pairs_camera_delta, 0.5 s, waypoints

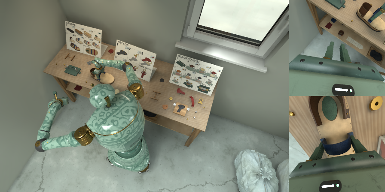R -433 -215 1873, -6 43 90, 46 -79 41, 80. L -679 19 1611, -3 -27 96, 100 -1 2, 21. Base. Camera 1589, -1 -48 -88

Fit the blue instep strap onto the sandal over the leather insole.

R: position x=+0 y=+3 z=+4 grip=-10 | L: position x=+0 y=+0 z=+0 rotation rx=+0.0 ry=+0.0 rz=+0.1
